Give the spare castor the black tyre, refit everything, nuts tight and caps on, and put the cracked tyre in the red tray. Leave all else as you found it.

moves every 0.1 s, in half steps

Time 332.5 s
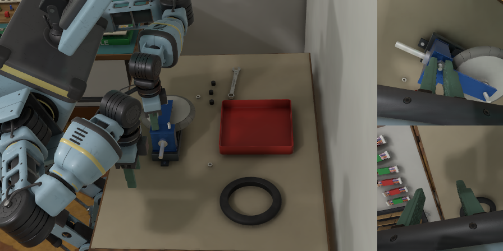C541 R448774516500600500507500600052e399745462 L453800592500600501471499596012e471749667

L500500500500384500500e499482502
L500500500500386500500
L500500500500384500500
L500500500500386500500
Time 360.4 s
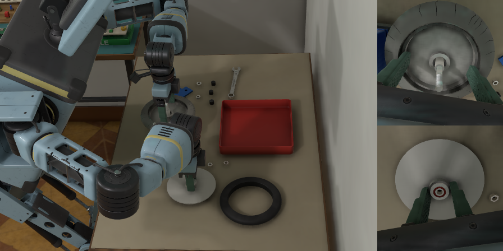C541 R477826556500600500507500600033e443757489 L460811620500600500518500598100e466759697

hold
hold
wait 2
L500480500e501482496
L500458500e501468496
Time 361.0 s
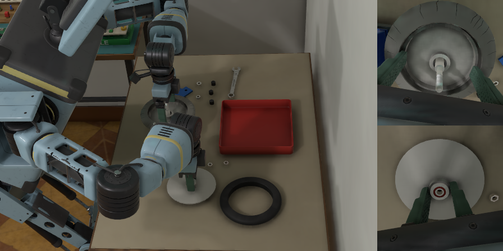C541 R477826556500600500507500600033e443757489 L460810620500600500518500598104e466758697

L501428498
L507412498
L534422497
L564446496
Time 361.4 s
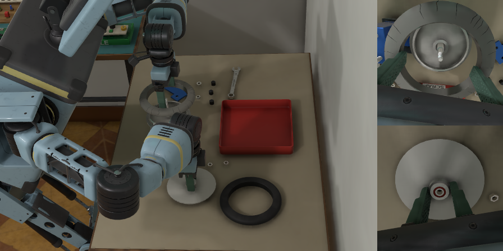C541 R477826556500600500507500600033e443757489 L463794620500600500518500598104e466749696

L589472494
L603494493501500498500e505494485
L610504494
L610506494
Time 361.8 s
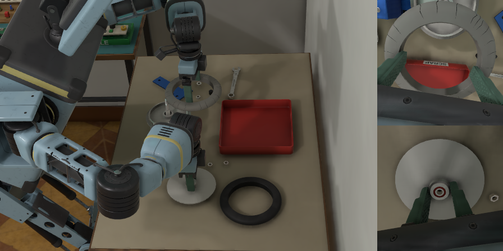C541 R477826556500600500507500600033e443757489 L484790619500600500518500598104e467747692

L610508494
L610506494
L610506494
L610506494
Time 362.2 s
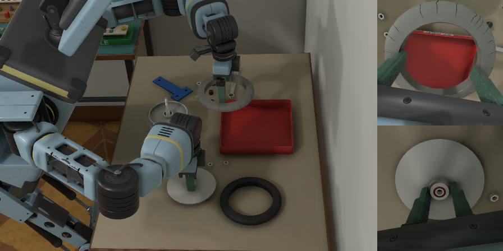C541 R477826556500600500507500600033e443757489 L508792618499600500518500598104e469748683

L602506495
L592504494
L559502495
L523502498501500496500
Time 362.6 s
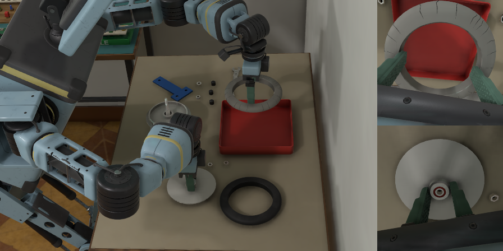C541 R477826556500600500507500600033e443757489 L526793616498600500518500598104e471748668

hold
hold
hold
L500536494
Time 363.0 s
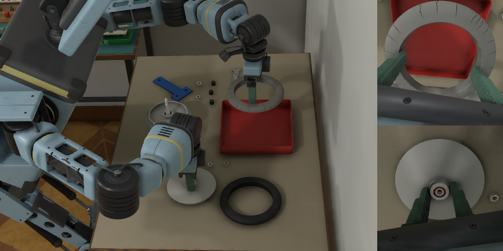C541 R477826556500600500507500600033e443757489 L526793617500600500518500598104e471748668

L498576490
L498598490
L499596492
L500590494
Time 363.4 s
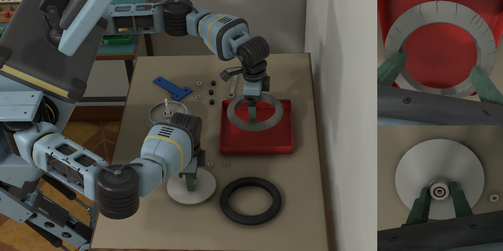C541 R477826556500600500507500600033e443757489 L526812615500600501518499598104e471758668

L500580497
L500556500
L500532500
L500512500
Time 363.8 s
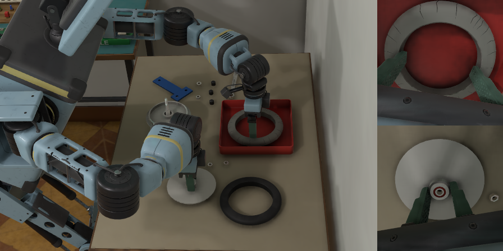C541 R477826556500600500507500600033e443757489 L526825614500600501518499598104e471764667

hold
hold
R498506499500500500519 L500500500500500500490
L500500500500502500490
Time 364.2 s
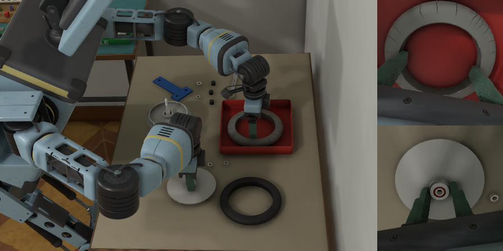C541 R477827556500600500507500600039e443757489 L526825615500600500518500598094e471765667

L500500500500502500490
L500500500500500500494
hold
hold
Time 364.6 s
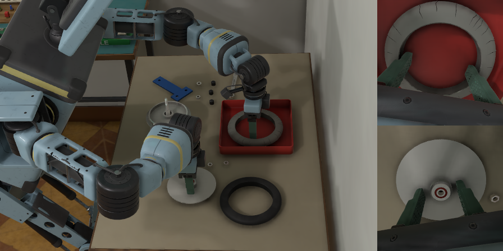C541 R477827556500600500507500600052e443757489 L526825615500600500518500598088e471765668

R500480500500500500536 L501478498
R501442498 L500440500
R521420491 L484426518500500500460
R550428482 L460448553500500500460
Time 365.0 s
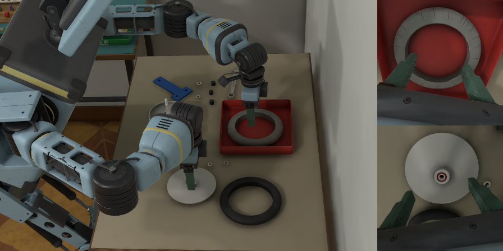C541 R481815555501600500507500600088e442752488 L523814617500600500518500598066e471760671

R577450474500500503500e510476513 L445476579500500500460
R593474469e517486523 L440492588499500502469e479492614
R599490464e521494528 L436498587
R601498462501500498500 L436500587
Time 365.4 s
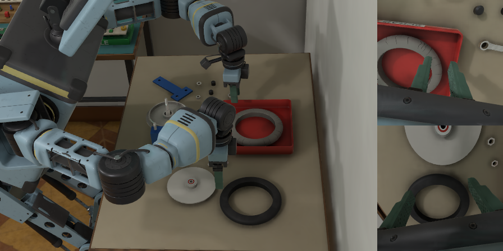C541 R502809547500600500507500600088e446749493 L510811636501600500518500598028e466757696

R596502464 L436502587
R592502466 L435502589
R570500476 L436502587
R533502489 L436502587
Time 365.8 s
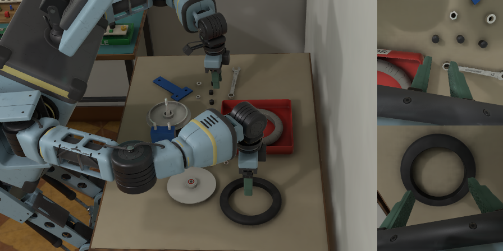C541 R519809541500600500507500600088e452751502 L496811656501600500518500598028e455758717

L436506587
L437510586
R500500500500500500500 L445526577
R500500500 L459548557
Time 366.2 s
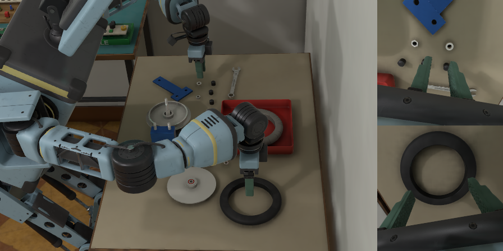C541 R519809541500600500507500600088e452751502 L483816673501600500518500598028e439759734

L474548536
L490524515
hold
hold
hold
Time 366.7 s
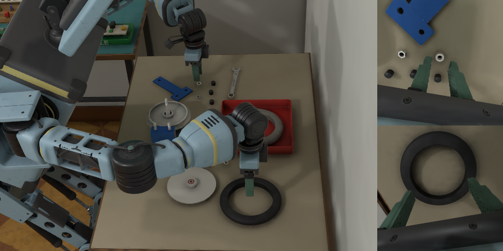C541 R519809541500600500507500600088e452751502 L481820676500600500518500598028e434761737

R500534497
R502566494
R502576494
R500564497
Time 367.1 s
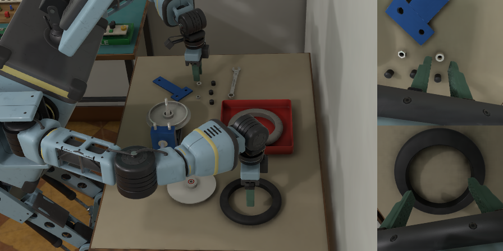C541 R519820540500600500507500600088e452756502 L481820676500600500518500598028e434761737

R498546499
R500526500500502500518
hold
hold
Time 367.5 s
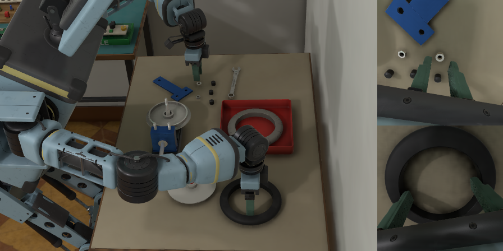C541 R519827540500600500508500600102e452760503 L481820676500600500518500598028e434761737

R501500498
hold
R500500500
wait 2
R500460500
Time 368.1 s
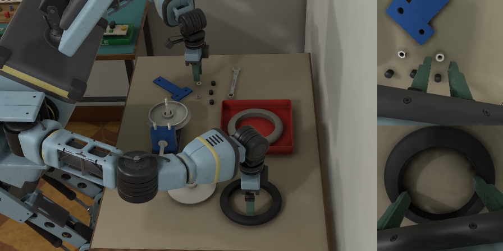C541 R519827540499600500508500600103e452760503 L481821676500600500518500598028e434761737

R499420502
R496396505e495444493
R490396512500498500500
R483398523
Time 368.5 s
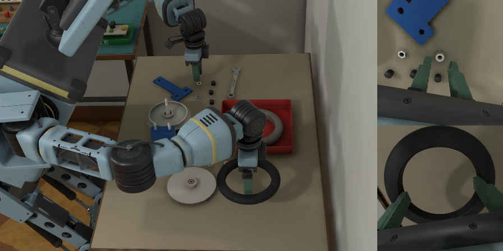C541 R517805541500600500507500600103e451750502 L481820676500600500518500598028e434761737

R473408535
R459428554
R449452569
R441476578
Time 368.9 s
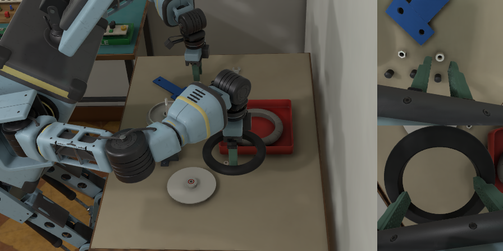C541 R508791554500600500508500600103e451742502 L481820676500600500518500598028e434761737

R440492580
R440498583e510486525
R437498586
R436500584
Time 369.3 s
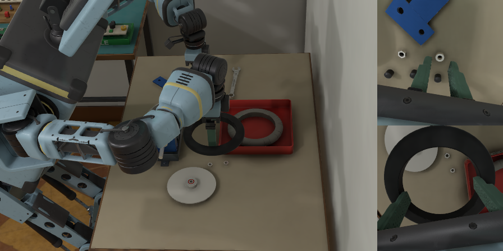C541 R494791573500600500508500600103e452739507 L481821676500600500518500598028e434761737

R437500586500500500500
R439498584
R437498586
R437498583e514484557
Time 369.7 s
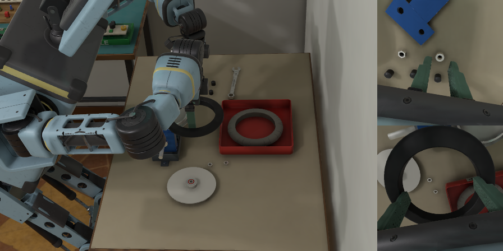C541 R480791592500600500508500600103e456738517 L481820676500600500518500598028e434761737

R436498584
R437498583
R437500586
R439506584
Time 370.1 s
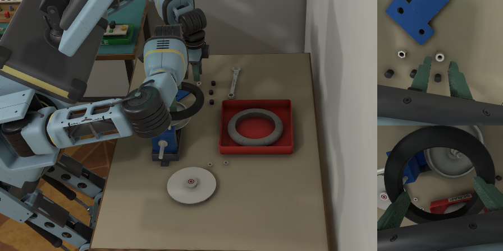C541 R466791611500600501508499600103e459735531 L481820676500600500518500598028e434761737

R442518577499500502500
R465548547
R487574518e507532522
R497568503
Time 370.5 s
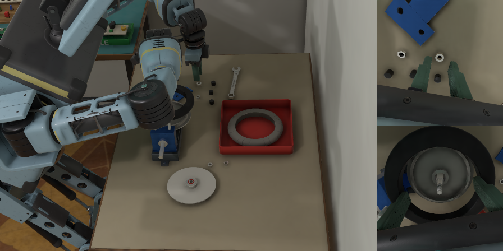C541 R460803619499600500508500600103e460739543 L481821676500600500518500598028e434761737

R500542500
R500518500
hold
hold
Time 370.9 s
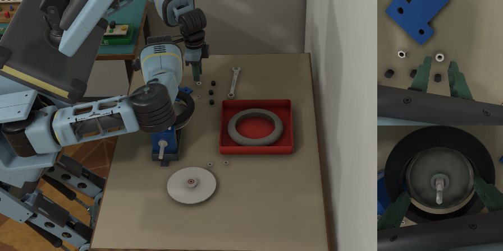C541 R460807619500600500508500600103e461742543 L481820676500600500518500598028e434761737

R501516498
R500530500
R498530499
R500520500501500498500
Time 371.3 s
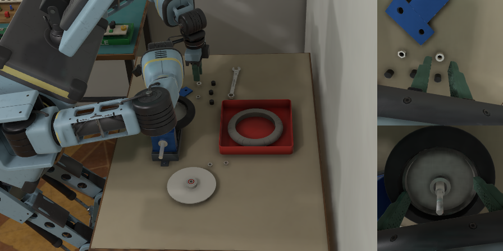C541 R460812619500600500508500600103e461745543 L481820676500600500518500598028e434761737

R500510500
hold
hold
R500504500498500499490
R500504500498500499490
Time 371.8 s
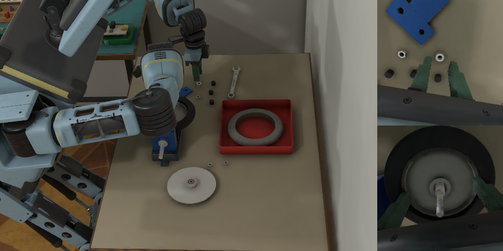C541 R460813619500600500508500600095e462745543 L481820676500600500518500598028e434761737

R500502500500500500493
hold
hold
hold
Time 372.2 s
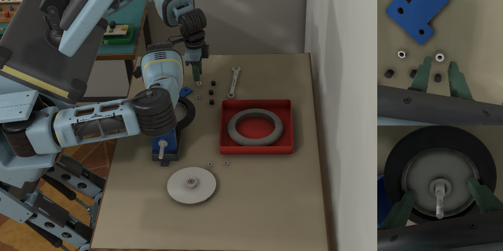C541 R460813619500600500508500600088e462745543 L481820676500600500518500598028e434761737

R500476500
R498436499
R502408488500500500464
R508404470e488446471
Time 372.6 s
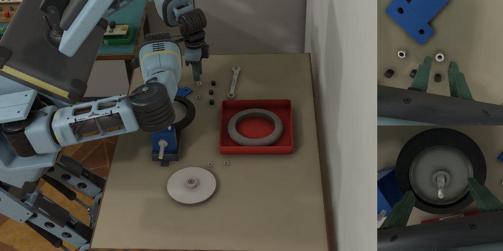C541 R460801618501600500508500600079e461739541 L481820676500600500518500598028e434761737

R514430444e487458444
R524466413
R532492395
R531502393
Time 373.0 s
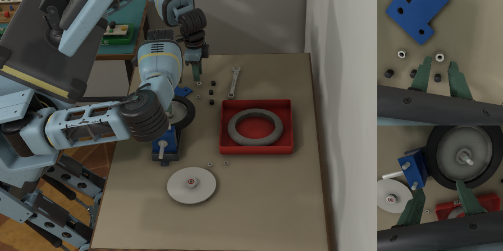C541 R465791601501600501508499600052e457735524 L481820676500600500518500598028e434761737

R533502391
R531500393e464504406
R530502391
R530508394
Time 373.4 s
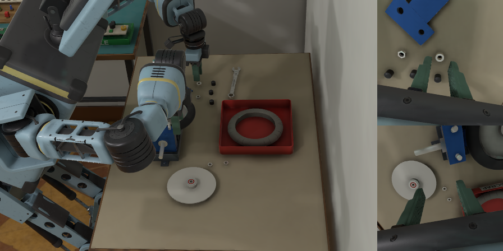C541 R471792577500600501508499600052e450737503 L481821676500600500518500598028e434761737

R530526400
R527552410
R519574435e475538458
R511588465e491538477 Le503494497
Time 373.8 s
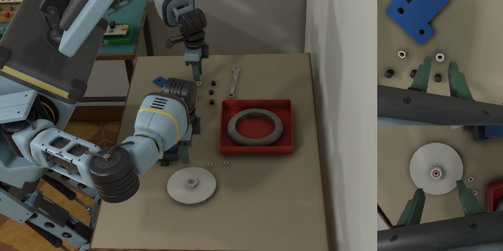C541 R477802558500600500508500600052e442745489 L481820676500600500518500598028e434761737

R506574487
R503536497
L500500500
hold
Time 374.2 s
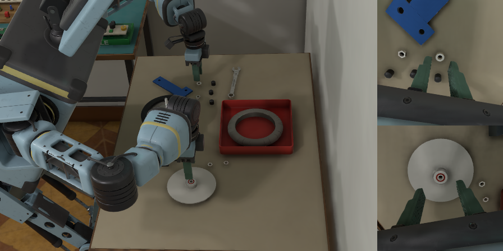C541 R477812556500600500508500600052e442749488 L481820676500600500518500598028e435761737

hold
hold
R499528502
R499556502
R500562500
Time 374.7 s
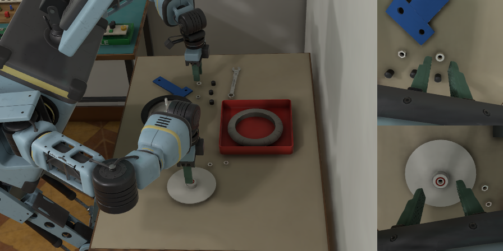C541 R477818557500600500508500600052e442752488 L481820676500600500518500598028e435761737

R502550501
R502536501
R500520500
R500510500
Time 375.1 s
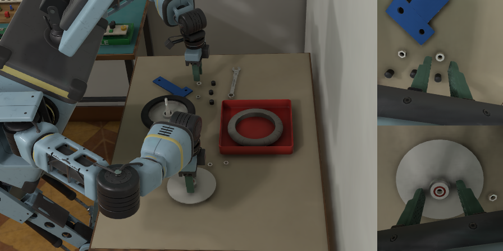C541 R477826557500600500507500600052e443757489 L481820676500600500518500598028e435761737

hold
R500500500
R500498500500500500460
R500498500500500500460
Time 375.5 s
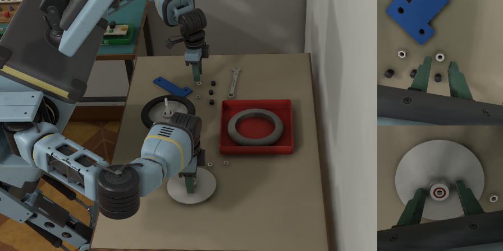C541 R477826557500600500507500600045e443757489 L481820676500600500518500598028e435761737

R500500500500500500460
R500500500500500500467
hold
hold
R500472500
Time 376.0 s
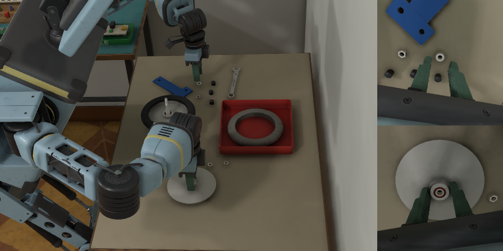C541 R477826557500600500507500600033e443757489 L481820676500600500518500598028e435761737

R500440500e497462497
R499418502
R498406506
R494406516
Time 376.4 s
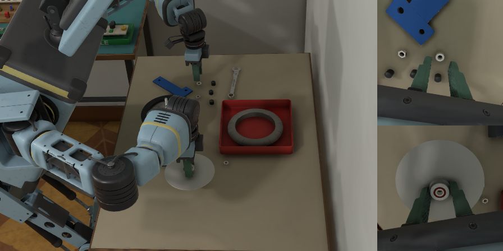C541 R477810557500600500508500600033e442748489 L481820676500600500518500598028e435760737

R490412531
R483426551
R481440568e527460549
R478458581e532466559
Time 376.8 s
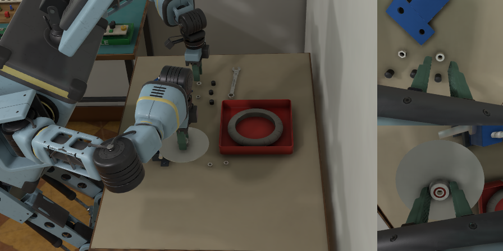C541 R474793568500600500508500600033e446739496 L481820676500600500518500598028e435761737

R474476589e534476565
R475490591e536486575
R473498593e533488581
R473502593e529492580
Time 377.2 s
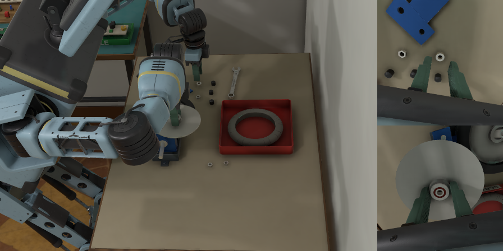C541 R468790588500600500508500600033e454735512 L481820676500600500518500598028e435761737

R475502591e525494582
R473502593e519492585
R473500593e515494587
R473500590e510494587
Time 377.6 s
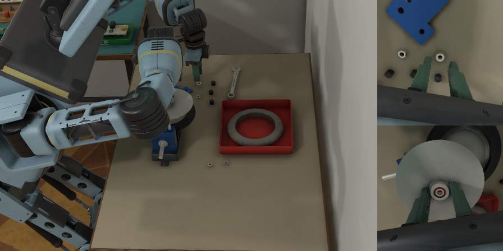C541 R463791608500600500508500600033e458734531 L481820676500600500518500598028e435761737

R476500580e505496578
R485502548e502502547
R495500515e500498513
R500500500
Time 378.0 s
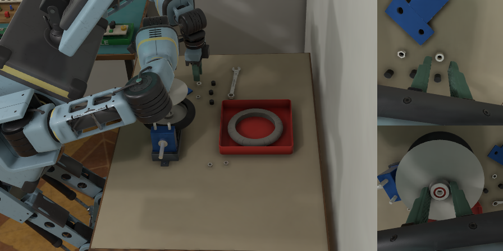C541 R459791619500600500508500600033e459733542 L481821676500600500518500598028e435761737

hold
R500504500 L500504500
R503524500 L502524501
R504544501 L503544500
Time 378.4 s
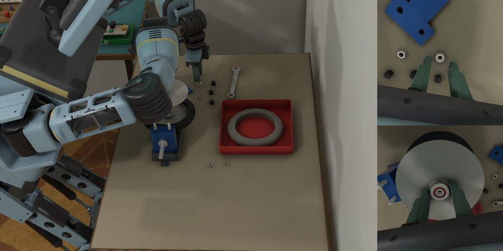C541 R460793619501600500508500600033e459734542 L481823676500600500518500598028e435761737

R503546500 L501540498
R500536500 L500524500500500500472
R500528500 L500510500500500500500
R500528500
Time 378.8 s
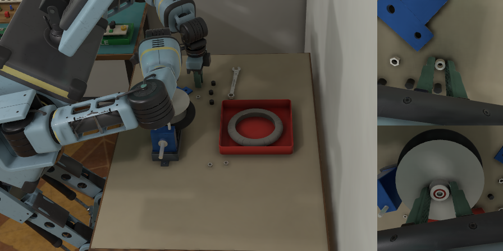C541 R460802619500600500508500600033e461739543 L482829676500600500518500598015e435764736

R500516500
hold
hold
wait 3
R503502500
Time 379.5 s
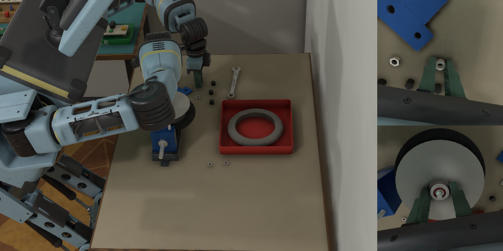C541 R460804619500600500508500600033e461740543 L482829676500600500518500598014e435764736

R503508500
R503510500
R503510500500500500500
hold
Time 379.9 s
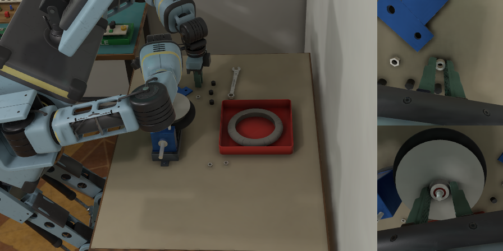C541 R460805619500600500508500600033e461741543 L482829676500600500518500598014e435764736

hold
R503502500500500500500
hold
R503502500
